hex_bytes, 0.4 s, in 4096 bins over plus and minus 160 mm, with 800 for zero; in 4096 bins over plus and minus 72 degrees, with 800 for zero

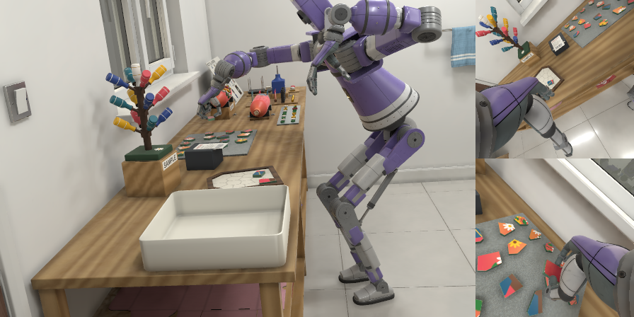R -166 454 2293, 9 100 1, -99 9 -13, 14, tips 18 26 107, 17 66 108, 6 45 63, -10 43 56. L 281 275 1767, 29 94 -15, 95 -30 -4, 96, tips 15 12 123, 21 -106 124, 4 -106 125, -12 -107 122. Base. Camera 560, -3 27 96, 99 11 0

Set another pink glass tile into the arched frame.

AE761A7B98068259D6FFF800800800800800800800800800800800800800800800800800800000800800800800800800800800800800800800800800800
